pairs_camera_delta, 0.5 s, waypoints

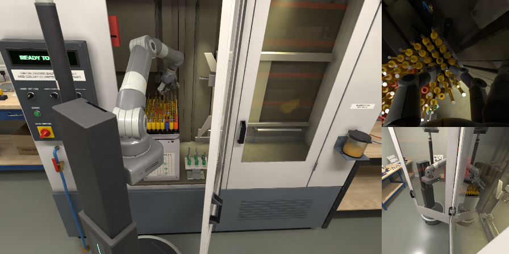R -189 -248 1588, -34 64 69, 56 -46 69, 18, tips 0 -22 176, 30 125 157, 0 20 178, -30 124 157. Base. Camera 1717, 3 -86 -51

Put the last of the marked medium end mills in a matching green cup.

position x=+0 y=+8 z=+5 rotation rx=+0.2 ry=+0.1 rz=+0.0 grip=-2 thumb thumb_x=+0 thumb_y=+2 thumb_z=+0 index index_x=+0 index_y=+0 index_z=+0 middle middle_x=+0 middle_y=-3 middle_z=+0 ring ring_x=+0 ring_y=+0 ring_z=+1 | base forward=+0 left=+0 turn_left=+0.0
